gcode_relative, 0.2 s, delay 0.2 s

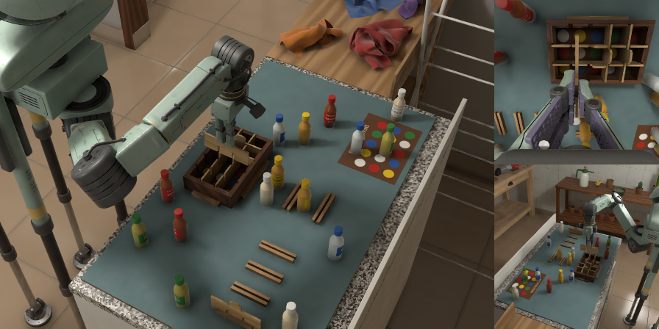R 532 126 187, -8 -1 -100, 0 100 -1, 3. Base. Camera 1096 -781 1273, -33 58 -74, 87 49 0

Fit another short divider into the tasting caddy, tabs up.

G91 G1 X-2.8 Y4.0 Z-8.9 A0.0 B0.0 C0.0 S0.0
